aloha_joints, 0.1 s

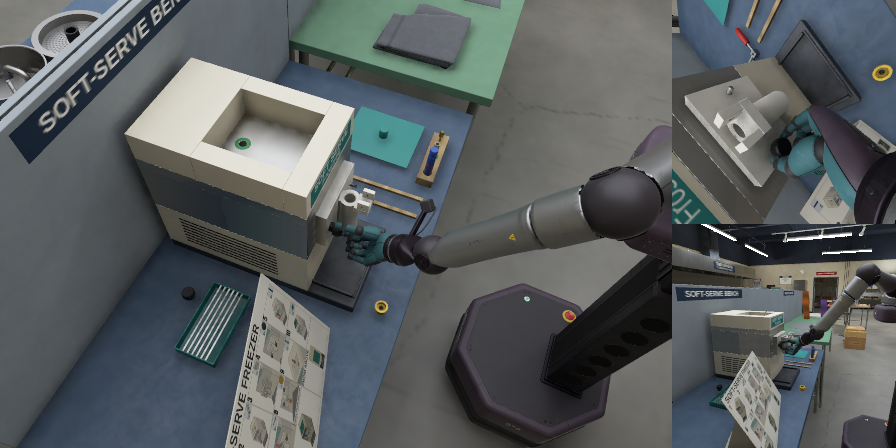R joints -59 83 -30 76 -90 21 -48, 656 283 254, 100 8 -1, 2 -33 -94, 15, tips 16 25 124, 16 66 126, 6 45 71, -10 42 62, -21 41 56. Torso joints 900. Base. Camera 443 847 1188, 20 -51 -83, -90 -43 4
[-1.037, 1.443, -0.528, 1.330, -1.565, 0.362, -0.834, 0.16, 0.016, 0.025, 0.124, 0.016, 0.066, 0.126, 0.006, 0.045, 0.071, -0.010, 0.042, 0.062, -0.021, 0.041, 0.056, 0.900, 0.000, 0.000, 0.000]

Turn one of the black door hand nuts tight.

[-1.038, 1.443, -0.530, 1.332, -1.569, 0.361, -0.828, 0.23, 0.017, 0.020, 0.124, 0.014, 0.071, 0.126, 0.006, 0.045, 0.070, -0.010, 0.041, 0.061, -0.021, 0.041, 0.055, 0.900, 0.000, 0.000, 0.000]
